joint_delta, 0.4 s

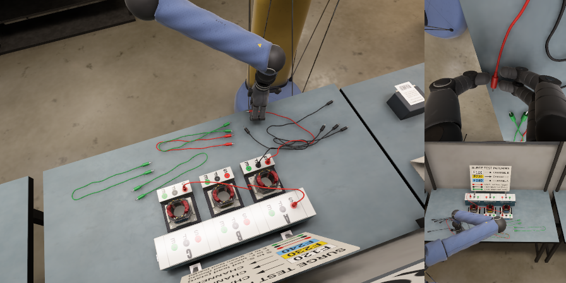R joints 81 51 -113 121 -71 -22 162, 548 -310 3, 0 -9 -100, 100 -7 0, 15, tips 0 -20 159, 15 18 159, -15 18 160. Torso joints 861. Base. Camera 1185 -543 992, -46 2 -89, 14 99 -5

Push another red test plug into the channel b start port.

R500496499499495500505488t500507500i500494501m500492500 B500500500
